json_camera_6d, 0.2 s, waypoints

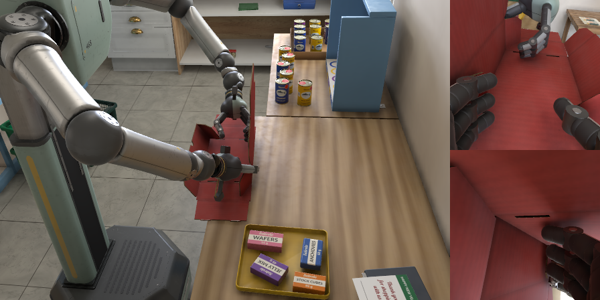R 55 53 1301, 51 6 86, -86 -7 51, 49, tips 0 -37 145, 23 25 143, 0 30 146, -23 30 146. L 30 -54 1433, 0 82 -57, -100 3 5, 61, tips 0 40 145, 23 -37 146, 0 -39 147, -23 -40 147. Base. Camera 1642, -5 -81 -58
{"right": {"position": [0.055, 0.053, 1.301], "rotation": [-0.094, 0.996, -0.014, -0.857, -0.073, 0.511], "gripper": 0.049, "thumb": [0.000, -0.037, 0.145], "index": [0.023, 0.025, 0.143], "middle": [0.000, 0.030, 0.146], "ring": [-0.023, 0.030, 0.146]}, "left": {"position": [0.030, -0.054, 1.433], "rotation": [-0.061, -0.574, -0.816, -0.998, 0.031, 0.053], "gripper": 0.061, "thumb": [0.000, 0.040, 0.145], "index": [0.023, -0.037, 0.146], "middle": [0.000, -0.039, 0.147], "ring": [-0.023, -0.040, 0.147]}, "base": [0.000, 0.000, 0.000]}

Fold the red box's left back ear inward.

{"right": {"position": [0.056, 0.068, 1.305], "rotation": [-0.095, 0.995, -0.028, -0.849, -0.066, 0.524], "gripper": 0.047, "thumb": [0.000, -0.035, 0.144], "index": [0.023, 0.030, 0.146], "middle": [0.000, 0.030, 0.146], "ring": [-0.023, 0.030, 0.146]}, "left": {"position": [0.029, -0.080, 1.468], "rotation": [-0.082, -0.571, -0.817, -0.994, -0.012, 0.108], "gripper": 0.063, "thumb": [0.000, 0.041, 0.145], "index": [0.023, -0.041, 0.146], "middle": [0.000, -0.040, 0.147], "ring": [-0.023, -0.040, 0.147]}, "base": [0.000, 0.000, 0.000]}
